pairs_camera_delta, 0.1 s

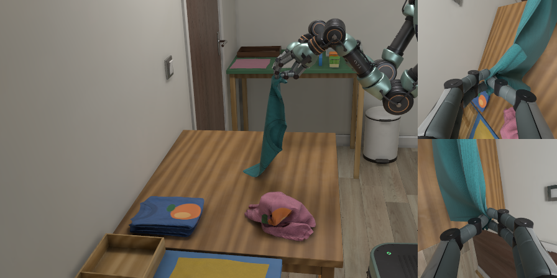R 284 -271 1971, -65 73 21, -74 -67 1, 0, tips 0 -7 146, 12 6 147, -12 7 147. L 246 -223 1662, -67 51 54, 74 56 38, 0, tips 0 8 145, 12 -3 147, -12 -5 147. Base. Camera 861, -7 -92 -39

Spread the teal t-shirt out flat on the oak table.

R: position x=-7 y=-29 z=-12 rotation rx=+0.0 ry=-0.5 rz=+3.7 grip=+1 thumb thumb_x=+0 thumb_y=+24 thumb_z=-14 index index_x=+0 index_y=-19 index_z=-10 middle middle_x=+0 middle_y=-19 middle_z=-10 | L: position x=-10 y=-31 z=-12 rotation rx=+0.3 ry=-2.9 rz=+2.8 thumb thumb_x=+0 thumb_y=-23 thumb_z=-13 index index_x=+0 index_y=+19 index_z=-10 middle middle_x=+0 middle_y=+19 middle_z=-10 | base forward=+0 left=+0 turn_left=+0.0
